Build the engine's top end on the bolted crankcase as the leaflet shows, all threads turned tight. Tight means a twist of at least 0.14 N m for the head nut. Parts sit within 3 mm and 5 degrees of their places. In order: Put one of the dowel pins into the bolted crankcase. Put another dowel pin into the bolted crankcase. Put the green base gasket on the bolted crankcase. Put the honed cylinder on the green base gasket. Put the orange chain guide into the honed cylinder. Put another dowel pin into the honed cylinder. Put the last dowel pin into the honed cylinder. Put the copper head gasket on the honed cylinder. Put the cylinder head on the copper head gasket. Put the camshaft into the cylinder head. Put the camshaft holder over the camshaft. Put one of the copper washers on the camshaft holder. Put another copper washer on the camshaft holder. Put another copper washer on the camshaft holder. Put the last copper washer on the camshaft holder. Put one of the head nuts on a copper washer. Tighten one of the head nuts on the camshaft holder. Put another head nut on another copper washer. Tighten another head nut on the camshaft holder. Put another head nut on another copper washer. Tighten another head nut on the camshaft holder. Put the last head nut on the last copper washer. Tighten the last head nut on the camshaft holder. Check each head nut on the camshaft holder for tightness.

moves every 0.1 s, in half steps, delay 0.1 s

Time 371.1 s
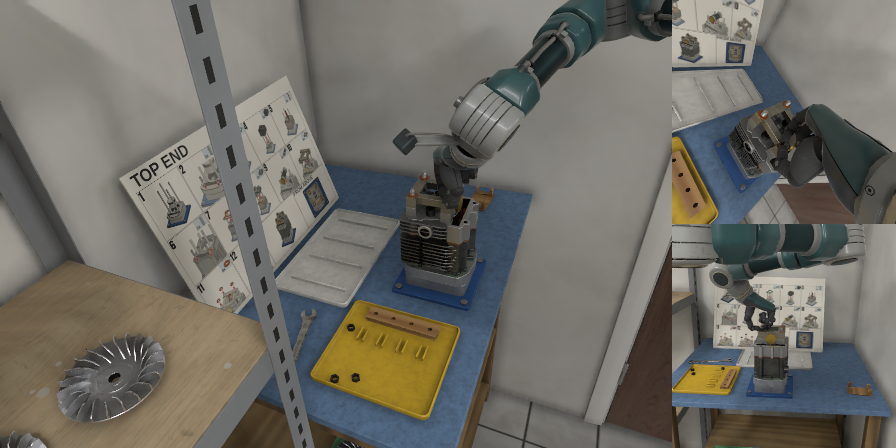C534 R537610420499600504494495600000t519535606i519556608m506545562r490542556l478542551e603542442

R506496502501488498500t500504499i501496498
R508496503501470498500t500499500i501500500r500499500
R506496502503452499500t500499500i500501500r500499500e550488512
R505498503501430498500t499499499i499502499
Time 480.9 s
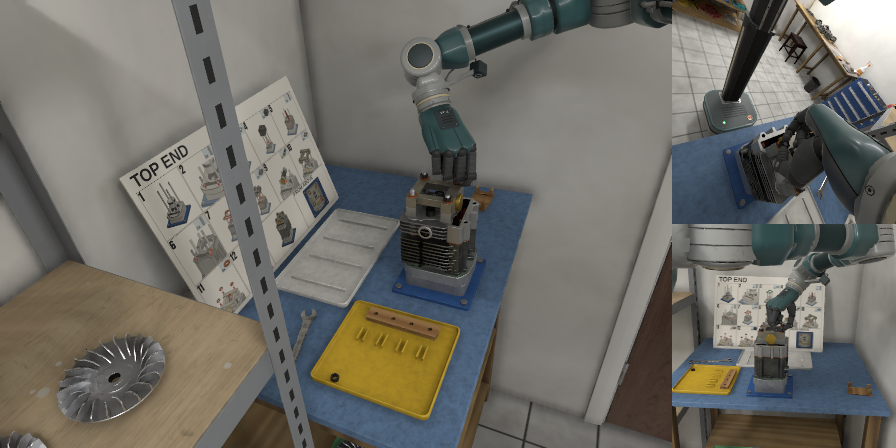C534 R544610434501600496516495401001t517534606i519557607m506544569r490540561l479539556e613540455

R501500498501616503500
R502500497501612503500m500500497r500501497l500501498
R502500497501596503500
R502500497502576501500
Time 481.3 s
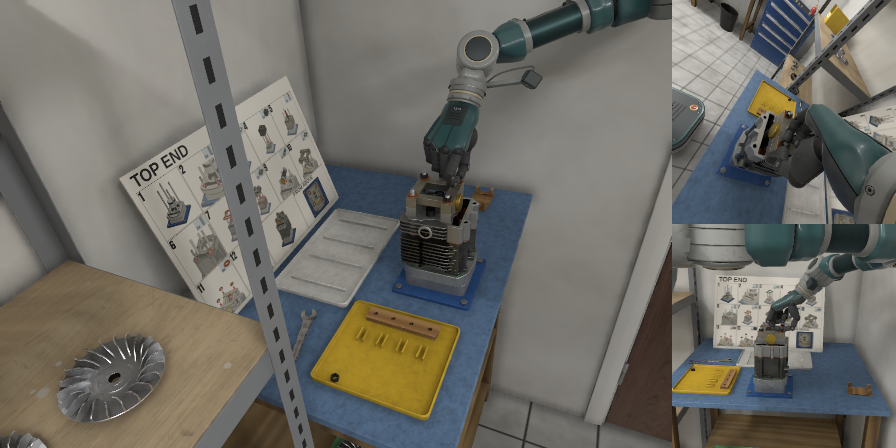C534 R544610434497600496436496424001t517534606i518557608m506544566r491540558l479540553e637540456

R502500497502564501500m500501498r499501499l500501499
R502500497502562501500
R502500497502562501500
R502500497502560501500r500501499l500501499e516496498
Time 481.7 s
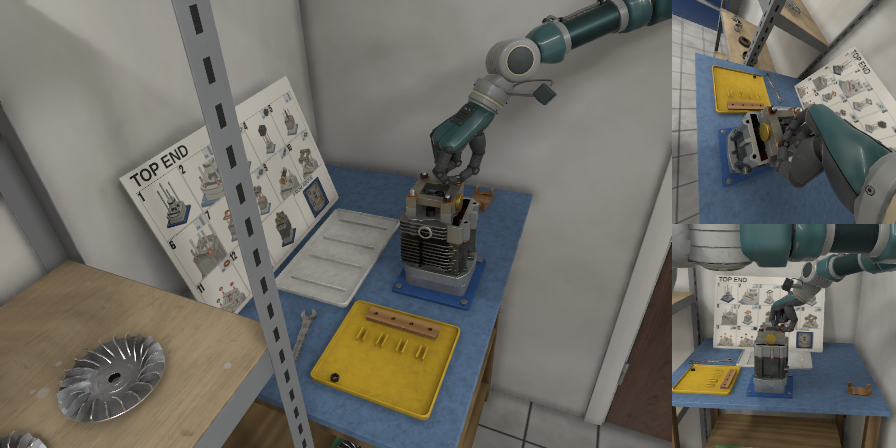C534 R544610435496600498406495466002t517534606i518557608m506545563r490542557l478541552e647540454

R502500497502558501500
R502500497501560498500
R502500497501566498500
R502500497502574501500
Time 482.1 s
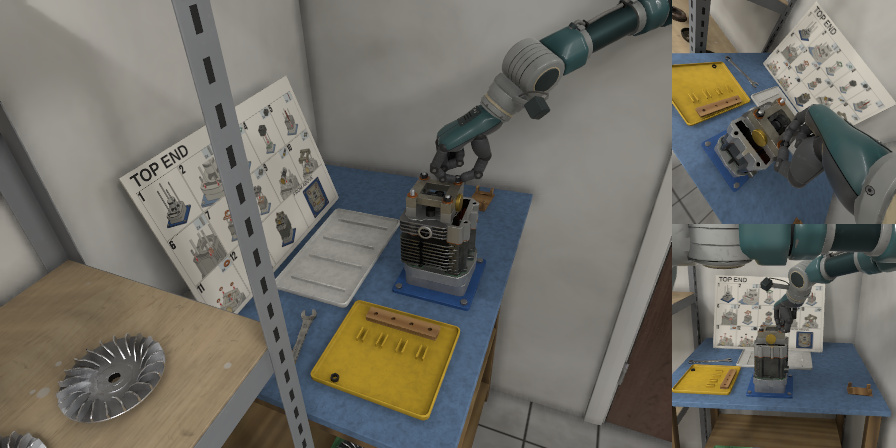C534 R544610435495600500400495509002t517534606i518557608m506545563r490542556l478542551e648540454

R502498497502580501500e452500511
R501498496503592499500
R501498496503608499500e386502508
R502498497503610499500
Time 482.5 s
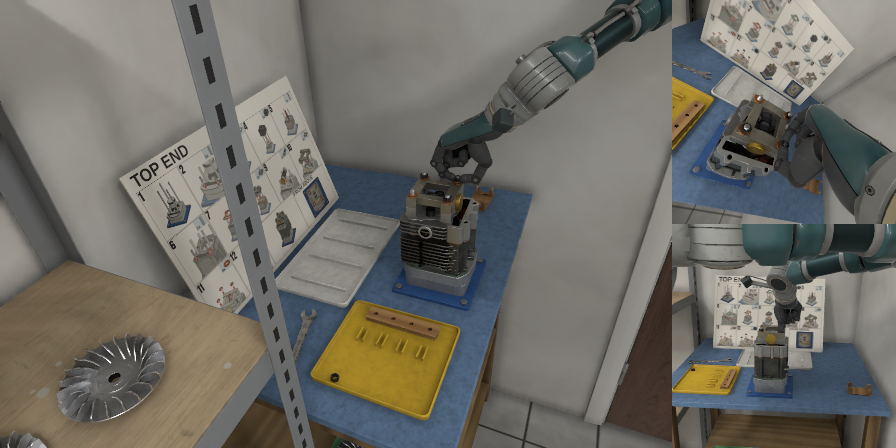C534 R545610435496600503422495563002t517534606i518557608m506545563r490542556l478542551e637540456

R502498497503602499500e385504493
R502498497502578497500
R501498496502552497500
R502498497501528498500
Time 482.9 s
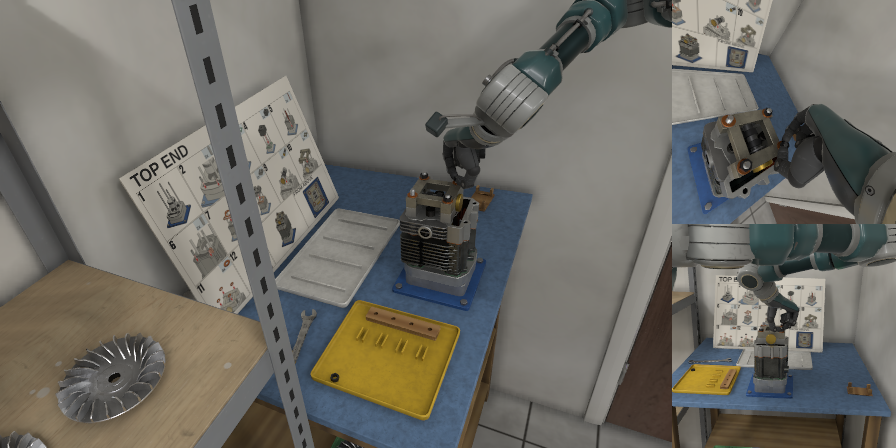C534 R545610435497600505477495597002t517534606i518557608m506545563r490542556l478542551e615541455

hold
R501498498499502497500
hold
Rt501506497i501494497r500501500
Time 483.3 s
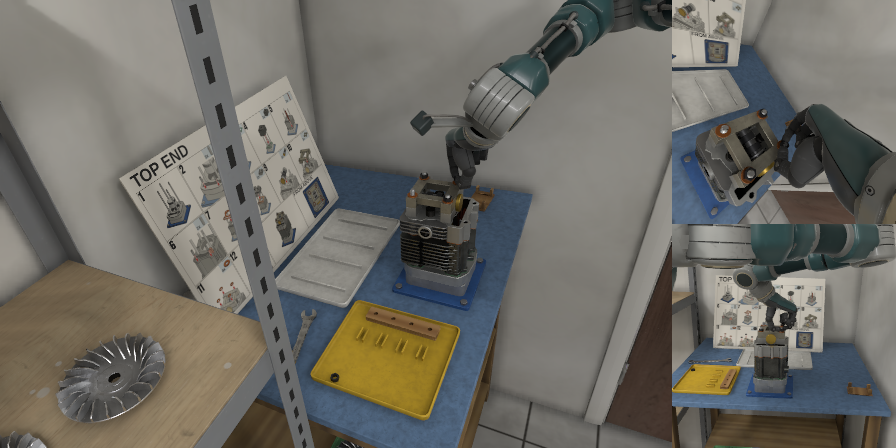C534 R545610435499600505494495600002t517534606i518557608m506545563r490542556l478542551e611542454

R499498497500496500500t500503499i500497499
R499498497500490500500t500499500i500501500r500499500
R501498498500476500500r500499500
R501498498500458500500t500498500i500502500
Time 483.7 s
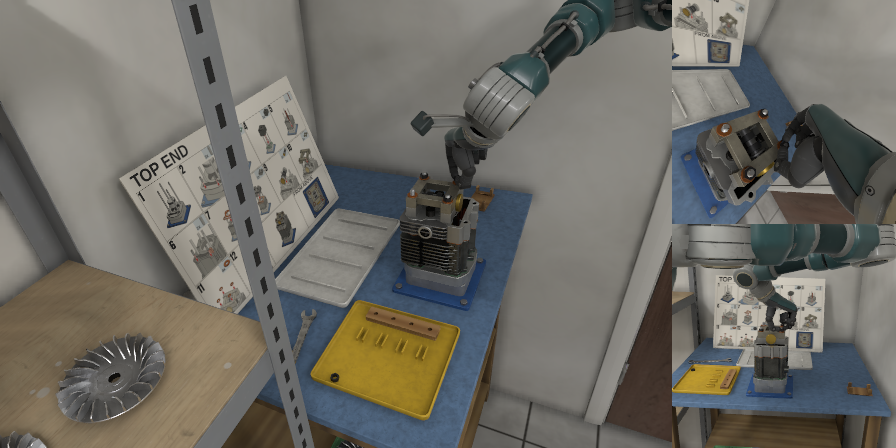C534 R545610435500600505492495600002t517534606i518557608m506545563r490543556l478542551e612542454

R501500498500434500500t500497500i500502499
R501500498498414499500t500497500i500503499e598490508
R502500497498400499500i500502500
R501500496497394501500i499502500m500499502r500500502l500499501
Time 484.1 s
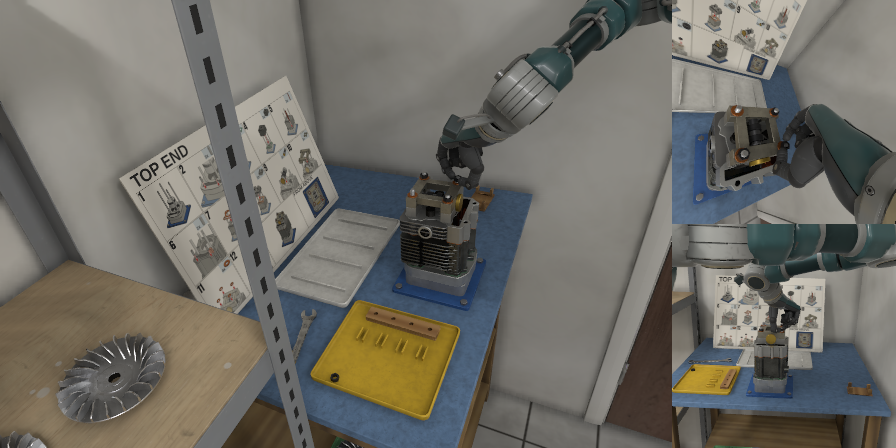C534 R545610435498600505456495590006t517531606i518560608m506545563r490542556l478542551e626541456

R501500496499400502500t500501499m500499505
R499498497499416502500t500502500m500499507r500499505l501498505
R499500497497426501500m500500506l501499503
R499500497497432501500m500500506l500499503
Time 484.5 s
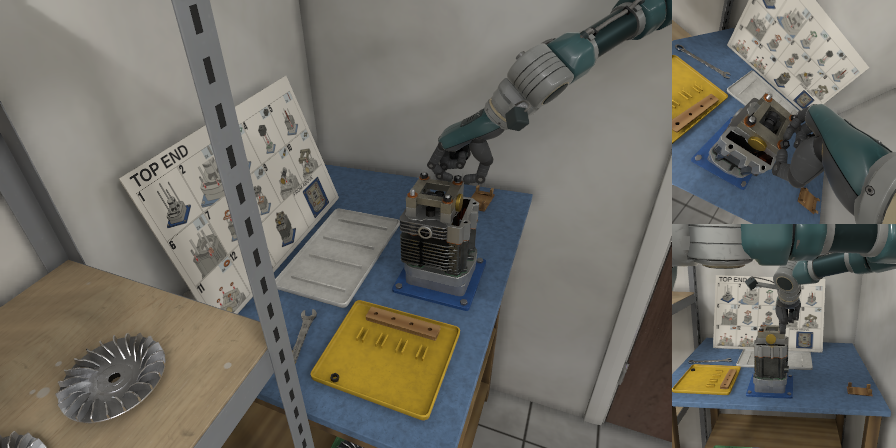C534 R545610435496600502405496531008t517530606i518562608m506543568r490542558l478541553e645540455

R499498497498436503500m500500502r500500502l501498503
R501498496498440503500m500500502r500500502
R499498497499442502500m500500502r500500502l501499503
R499500497500440500500r500500502
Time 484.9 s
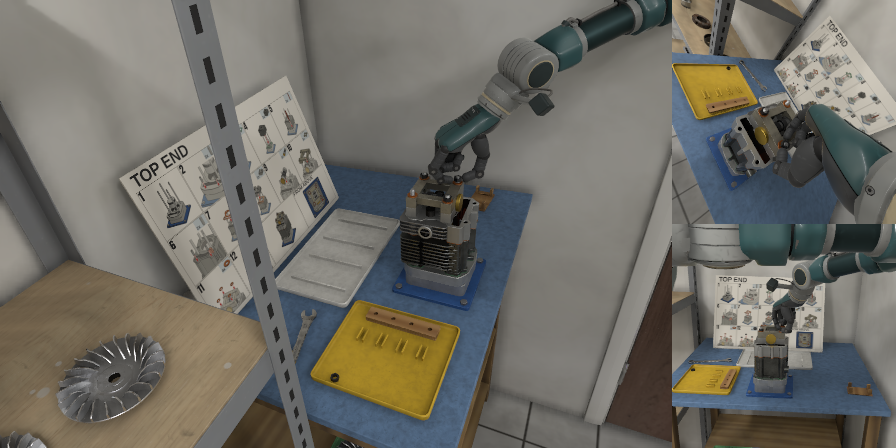C534 R544610435495600499401495484007t517532606i518563608m506543572r490541562l479538557e648540454

R501500496498434499500r500500502
R502498494498428499500r500500502l500501501
R499498494499424502500
R499498494499408502500r500499501e427502509
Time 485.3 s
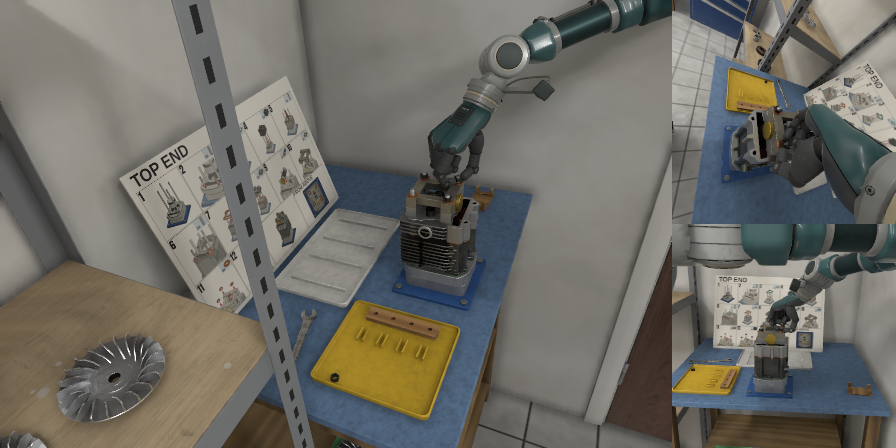C534 R544610435497600497419496441006t517532606i518563608m506543574r490541565l479538559e642540455

R502498494498392499500
R499496494498382499500e383502499
R502498494498378499500
R503498495498378499500e387502482
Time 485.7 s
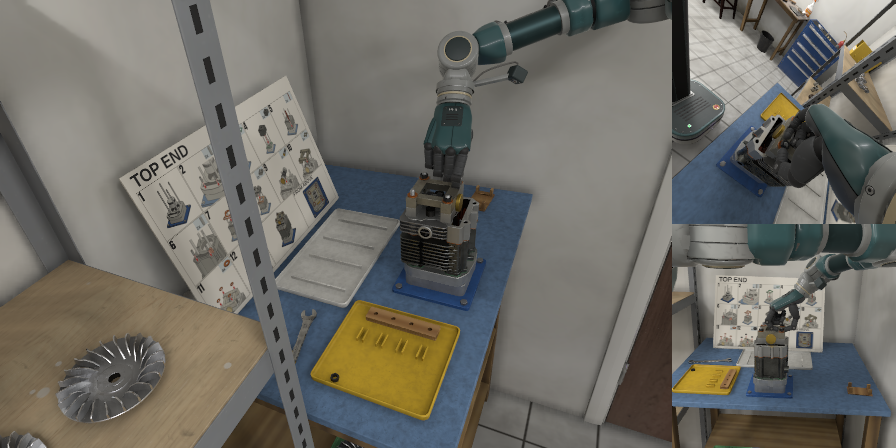C534 R544610434498600495470495405006t517532606i518563608m506543574r490540566l479539559e623541456

R505498496501380498500
R502498497501388498500e407492474
R502498497501400498500
R503498499501422498500
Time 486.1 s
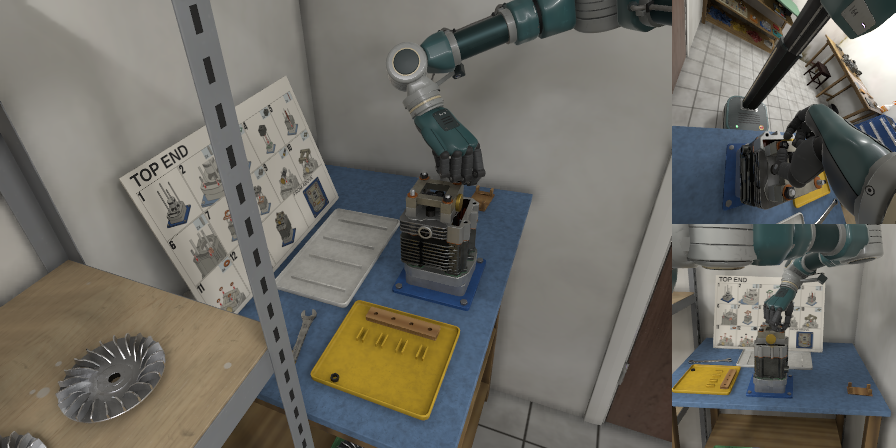C534 R544609434502600495555495417007t517531607i518563608m506543574r490540566l479539559e602540452

R504498498501448498500
R503500499503472499500
hold
hold
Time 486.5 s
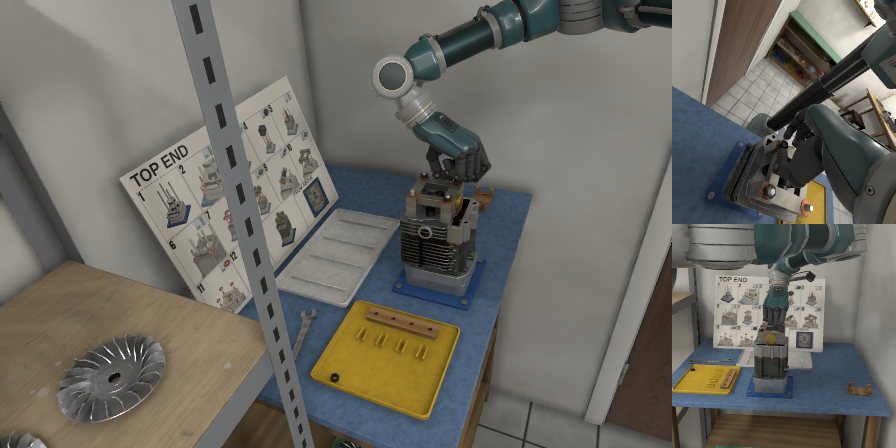C534 R545609434505600497589494455007t517531607i518563608m506543574r490540566l479539559e595540449

hold
R501498496500502500500t500505500i500496500
R502498497500504500500i500495500
R501500498500510500500
R501500498500516500500t501498499i501495500
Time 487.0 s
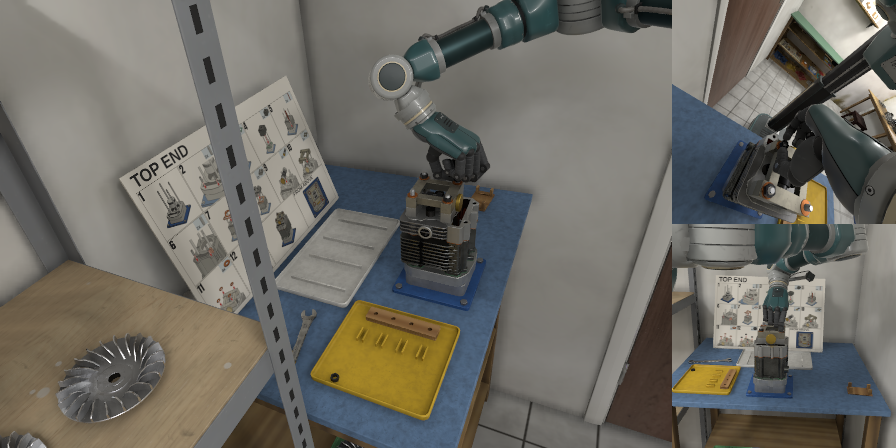C534 R545609434505600497589495454003t517534607i518560608m506543574r490540566l479539559e595540449

R502500497502528501500t501500499i501498499
R502500497502542501500t501503497i501496497m500500498r500501498l500500499e521498509
R501500498500564500500t501507496i501495496m500500497r500500497l500500497
R501500498500586500500t501506497i501496497m500500497l501500497
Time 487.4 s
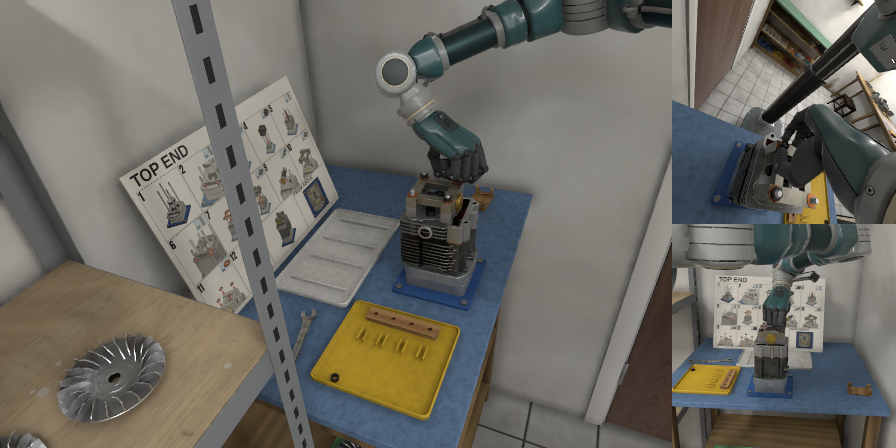C534 R545610434504600497577495437003t517533606i519558608m506543574r490540565l479539559e598540450

R501498498502604501500i501495498m500500497r500500497e578504523
R501498498502614501500t501505498i501495498m500500497r500500497l501501498
R501498498502620501500t501506498i501494497m500500497l500500498
R502500497502620501500t501507498i501492497m500500497r500500497l500500498e616496513
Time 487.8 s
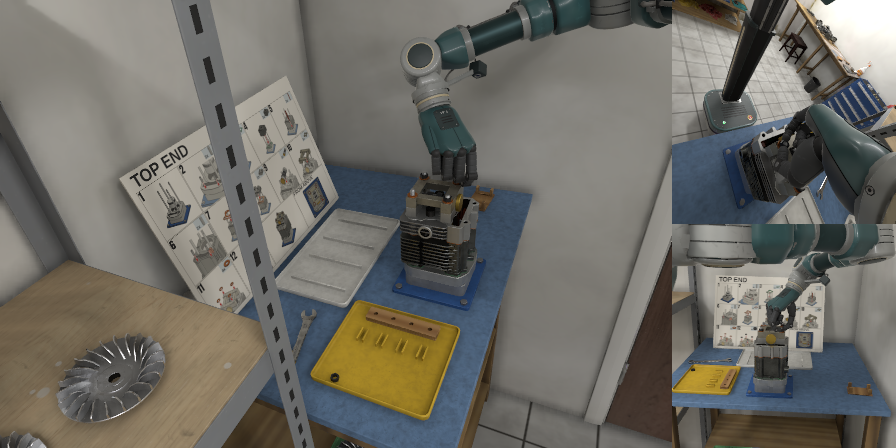C534 R544610434501600495516495401001t517534606i519558607m506543570r491540562l479539556e614541455

R502498497502616501500m500500497l500500498
R502498497501612503500t501507497m500500497r500501497l500501498
R504500498501596503500
R504500498501576503500m500501498l500501498
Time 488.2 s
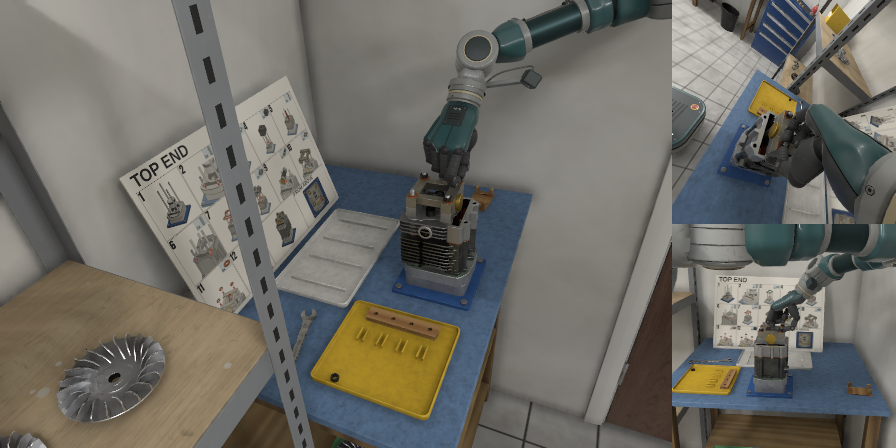C534 R544610434498600497436496423001t517534606i519557608m506543566r491540559l479540553e637540456

R501500498502566501500t502507497m500501498r499501499
R502500497502564501500
R502500497502562501500e523494494
R502500497502560501500m500501499r500501499l500501499
